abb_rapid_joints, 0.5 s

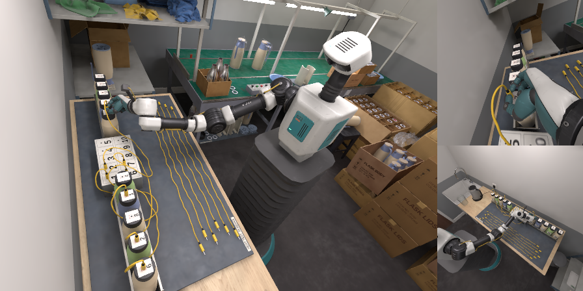R joints 50 19 49 -40 -62 130, 666 -561 213, 77 -30 -55, -38 -93 -2, 1, tips 19 36 107, 19 58 106, 7 45 63, -10 43 56, -22 42 51. Torso joints 427. Base. Camera 844 302 870, -54 -49 -68, -79 57 21
MoveAbsJ [49.9,19.3,49.0,-39.5,-61.9,129.5], vmax, fine, tool0;
g_MoveTo 0.6;
Set_thumb [18.5,35.8,106.6];
Set_index [18.8,57.8,106.0];
Set_middle [6.7,44.9,62.9];
Set_ring [-10.0,43.1,55.6];
Set_little [-22.4,41.7,50.9];
Set_torso [426.9];
Set_base [0.0,0.0,0.0];

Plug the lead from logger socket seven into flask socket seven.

MoveAbsJ [52.1,19.1,46.0,-37.6,-63.1,127.3], vmax, fine, tool0;
g_MoveTo 0.0;
Set_thumb [21.0,58.9,90.0];
Set_index [23.1,37.8,92.2];
Set_middle [6.7,44.8,63.0];
Set_ring [-10.4,42.6,55.8];
Set_little [-22.1,41.7,51.2];
Set_base [0.0,0.2,0.0];
